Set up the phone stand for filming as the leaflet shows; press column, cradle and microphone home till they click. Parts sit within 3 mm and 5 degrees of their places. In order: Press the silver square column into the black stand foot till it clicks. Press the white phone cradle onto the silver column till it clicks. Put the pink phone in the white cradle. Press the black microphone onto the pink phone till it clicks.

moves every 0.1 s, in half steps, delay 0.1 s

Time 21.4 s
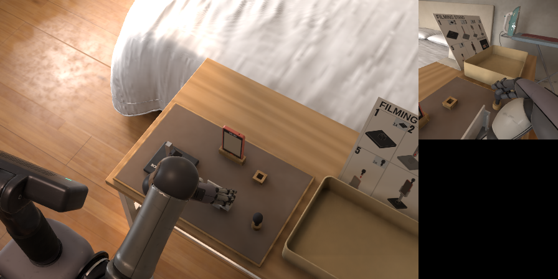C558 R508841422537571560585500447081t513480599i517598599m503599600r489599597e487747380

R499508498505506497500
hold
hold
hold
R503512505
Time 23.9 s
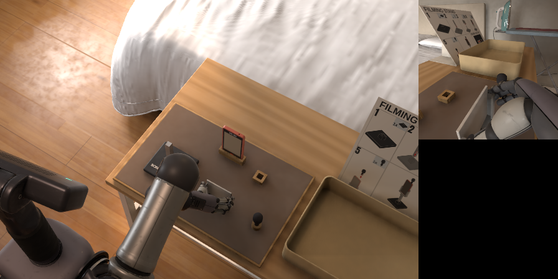C558 R510855423541567561583500444081t513488603i517584605m503583605r490581602e487759387

Rt501536503i500480502m500491500
Rt501549499i499472501m500486500
Rm500485500
Rt500546498i499469499m500481499r500497500
hold
R500490500
R499470502
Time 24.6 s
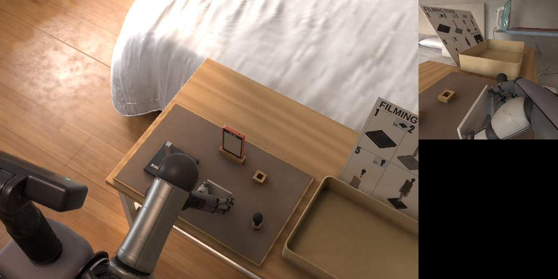C558 R510854423541567561583500444077t514494605i517583605m503584605r490576602e487759387

R492444508
R476422520
R457410536
R440408552500500500500
R430412564
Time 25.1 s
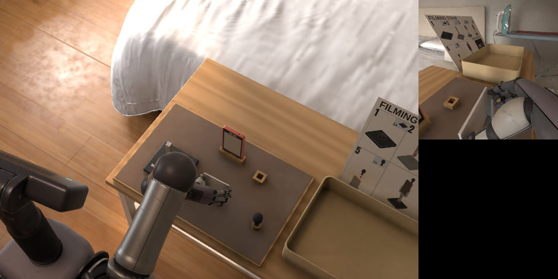C558 R506842427541567561583500444076t512494604i517582605m503583605r490576602e484748383

R422418570
R420422571502500501500
R415426574
R415432574
R414438576
